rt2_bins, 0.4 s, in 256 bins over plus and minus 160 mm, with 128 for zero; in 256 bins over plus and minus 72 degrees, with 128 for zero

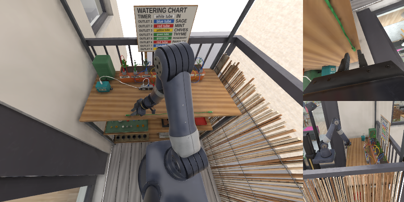R 384 273 46, 0 70 -72, -100 1 1, 26. Base. Camera 13 150 697, 58 -3 -81, -4 -100 0

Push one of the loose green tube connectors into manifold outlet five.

0 128 136 123 128 128 127 213 128 128 128
